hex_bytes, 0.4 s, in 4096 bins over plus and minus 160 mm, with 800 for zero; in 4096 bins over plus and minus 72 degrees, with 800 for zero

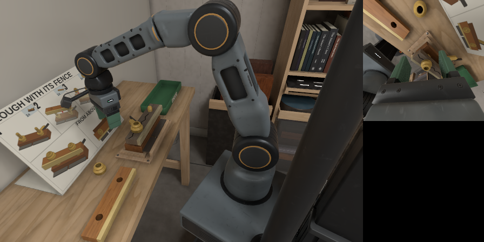R -242 392 561, 0 100 0, -68 0 74, 64. Base. Camera 580, -1 59 81, 100 2 0

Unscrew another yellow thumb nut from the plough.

4E680684E7F8806C8D510800800800
